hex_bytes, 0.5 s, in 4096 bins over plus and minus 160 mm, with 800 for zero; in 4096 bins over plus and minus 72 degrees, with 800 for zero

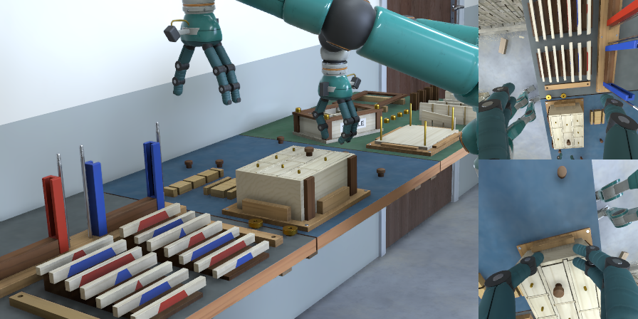R 209 459 1831, -1 100 0, 67 1 -74, 44, tips 0 -31 146, 12 30 147, -12 30 147. L -79 270 1451, 0 100 0, -70 0 71, 126, tips 0 75 145, 12 -74 147, -12 -74 147. Base. Camera 598, -1 27 96, 100 5 0

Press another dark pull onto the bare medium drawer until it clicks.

D5E87CA1F800800800A62800800800800800800800800800800800800800800800000800800800800800800800800800800800800
